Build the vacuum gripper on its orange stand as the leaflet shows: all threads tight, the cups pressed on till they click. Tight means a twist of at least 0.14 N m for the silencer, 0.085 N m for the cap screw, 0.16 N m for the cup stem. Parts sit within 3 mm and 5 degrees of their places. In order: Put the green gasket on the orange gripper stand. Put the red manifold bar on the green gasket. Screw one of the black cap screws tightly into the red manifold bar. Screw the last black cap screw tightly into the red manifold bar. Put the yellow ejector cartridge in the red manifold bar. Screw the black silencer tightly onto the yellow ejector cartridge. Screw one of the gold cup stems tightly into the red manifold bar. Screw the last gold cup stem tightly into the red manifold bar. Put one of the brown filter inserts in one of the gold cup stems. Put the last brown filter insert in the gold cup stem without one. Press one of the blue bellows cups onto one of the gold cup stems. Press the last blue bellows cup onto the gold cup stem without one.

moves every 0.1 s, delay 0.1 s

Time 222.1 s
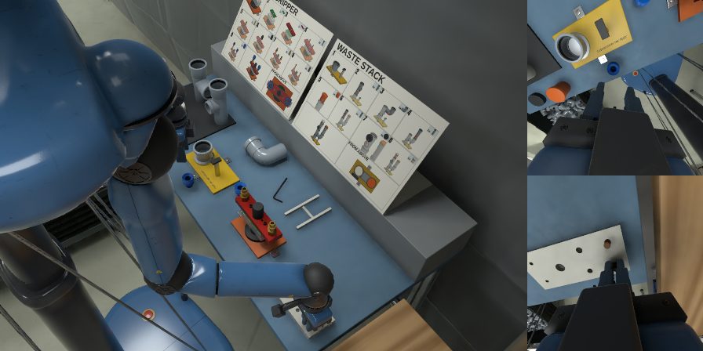C549 R530793374501600500549500413009e452715370 L441761490500600500498500400039e376715444

R500500500
hold
R500499500
R500495500
R500489500
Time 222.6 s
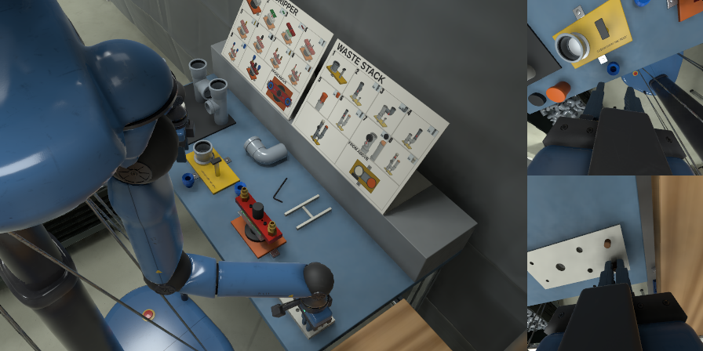C549 R530793374500600500549500413009e452715370 L441761490500600500498500400039e376715444

R499479503
R497470506
R493465513
R490463521
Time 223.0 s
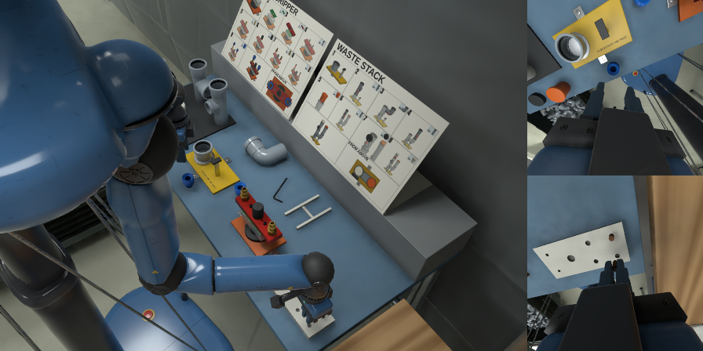C549 R528780377501600500549499413009e449715369 L441761490500600500498500400039e376715444

R486462528
R483462534
R482464537
R482469538
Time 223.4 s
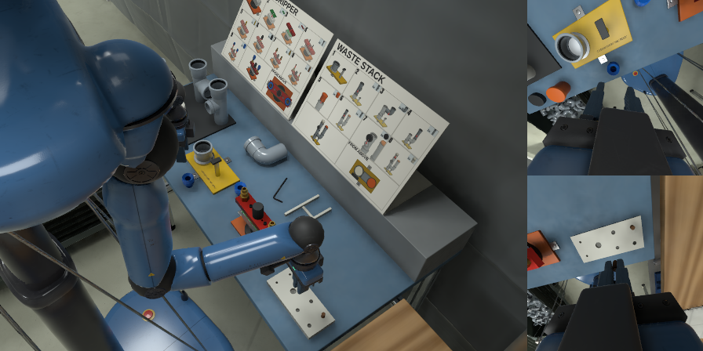C549 R523766389501600499549499413009e446714368 L441761490500600500498500400039e376715444

R482478538
R482487538
R482494538
R482498538
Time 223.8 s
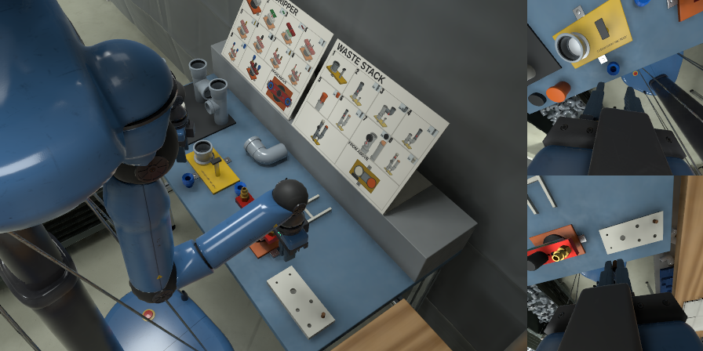C549 R514757405501600499549499413009e447714365 L441761490500600500498500400039e376715444

R482500538
R482500538
R482500538
R482501538
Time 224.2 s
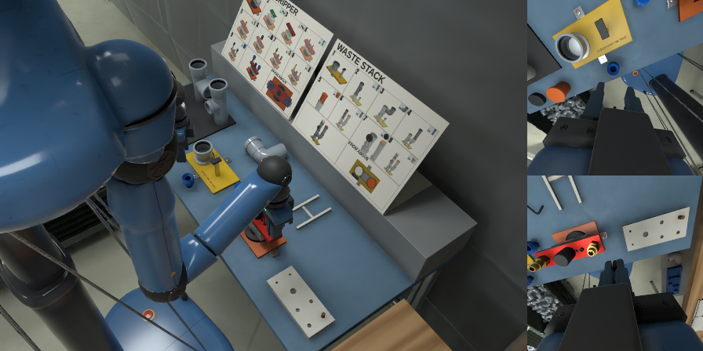C549 R505757424501600499549499413009e452715366 L441761490500600500498500400039e376715444

R482501538
R482500538
R482500539
R482500539
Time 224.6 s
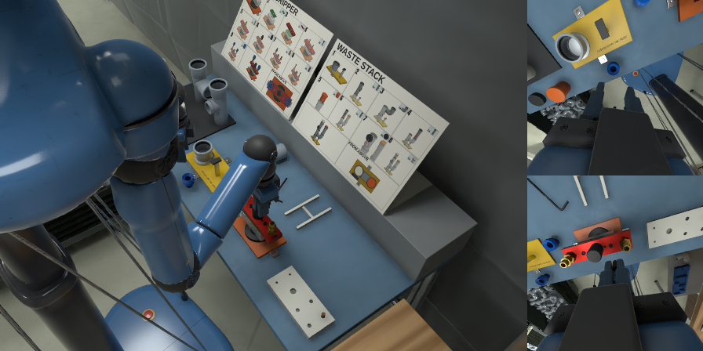C549 R498757438501600499549499413009e456715371 L441761490500600500498500400039e376715444

R482500538
R482500537
R484500532
R487501526
